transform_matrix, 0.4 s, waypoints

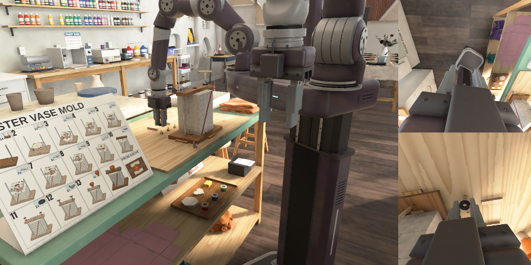R 277 -491 925, 1 0 -100, 49 -87 1, 25. L 340 289 1156, -1 -1 -100, 35 -94 0, 42. Base. Camera 700 655 1307, -45 -83 -34, -88 48 -3
right matrix: 0.872 0.489 0.007 0.277 0.489 -0.872 -0.005 -0.491 0.004 0.008 -1.000 0.925; gripper: 0.025
left matrix: 0.937 0.350 -0.009 0.340 0.350 -0.937 -0.006 0.289 -0.011 0.002 -1.000 1.156; gripper: 0.042
base: 0.000 0.000 0.000

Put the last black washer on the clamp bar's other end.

right matrix: 0.868 0.496 0.008 0.264 0.496 -0.868 -0.005 -0.444 0.004 0.008 -1.000 1.064; gripper: 0.022
